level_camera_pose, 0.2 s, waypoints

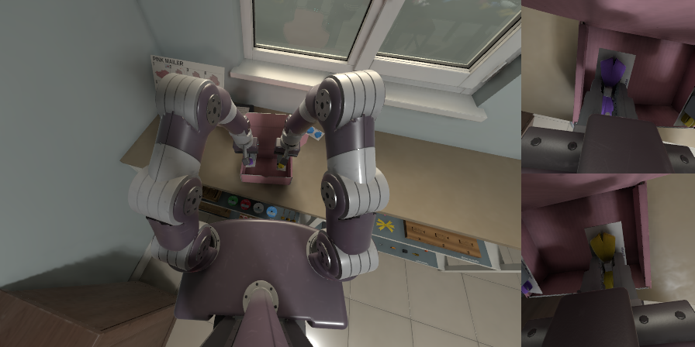R 94 643 431, -10 99 7, 99 10 -9, 16. L -45 643 449, 12 98 14, 99 -11 -10, 18. Base. Camera 756, 0 87 49, 100 0 0
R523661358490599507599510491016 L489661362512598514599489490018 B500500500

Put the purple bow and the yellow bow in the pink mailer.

R524667358490599507599510491000 L489668362512598514599489490011
